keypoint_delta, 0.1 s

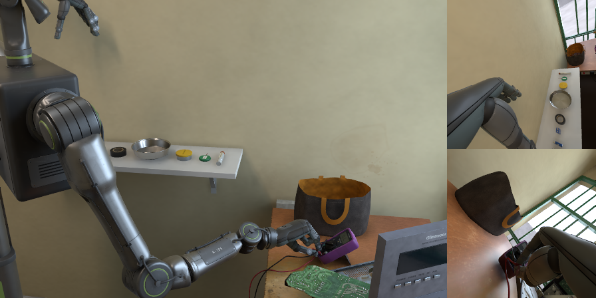R 290 837 1220, 72 70 -1, 62 -63 46, 0, tips 17 46 148, 19 66 149, 8 54 74, -12 52 66, -26 50 60. L -511 229 1634, 0 100 0, -80 0 -60, 114, tips 18 13 147, 25 -124 148, 5 -124 149, -15 -125 145, -33 -123 122. Camera 889, 0 38 93, 100 0 0

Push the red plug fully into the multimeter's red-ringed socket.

R506500502493506495494507496t505533485i506468484m500499501r500500500l501499500 L501500500499500500499500500
